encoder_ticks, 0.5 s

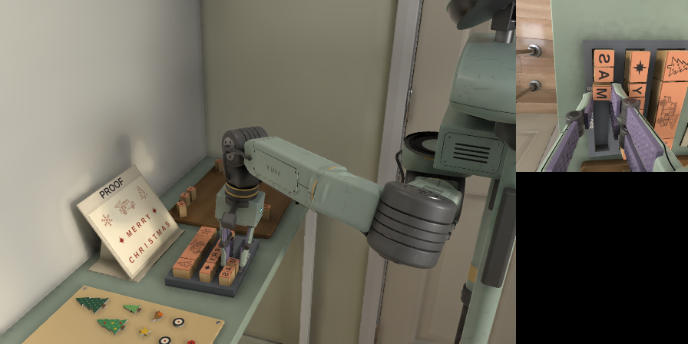R joints -96 108 80 127 73 83 -132, 571 180 47, 10 1 -100, 98 16 10, 21. Torso joints 584. Base. Camera 170 936 633, 38 -82 -42, -91 -42 0
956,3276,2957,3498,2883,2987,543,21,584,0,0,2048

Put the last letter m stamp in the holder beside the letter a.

999,3281,2990,3444,2851,3024,566,0,584,0,0,2048
